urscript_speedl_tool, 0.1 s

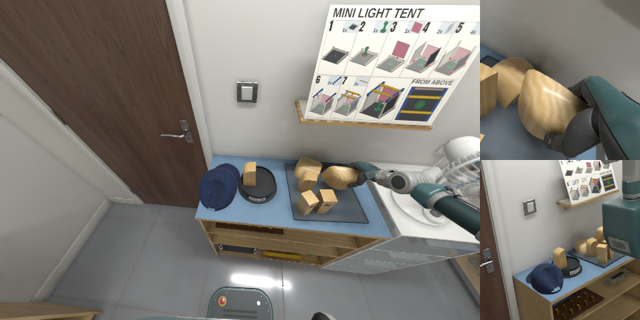R 468 576 398, -16 98 15, 11 -14 98, 52, tips 16 16 124, 20 86 129, 3 80 125, -12 83 122, -27 85 109. Base. Camera 707, 0 75 66, 100 0 0

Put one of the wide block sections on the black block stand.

speedl(in_tool([0.043, 0.002, -0.102, 0.00, 0.00, 0.00]), a=5)
rq_move(157)
set_thumb([-0.007, 0.013, -0.002])
set_index([-0.001, 0.010, 0.000])
set_middle([0.000, 0.000, 0.000])
set_ring([0.000, 0.000, 0.000])
set_little([0.000, 0.000, 0.000])
set_base([0.000, 0.000, 0.00])
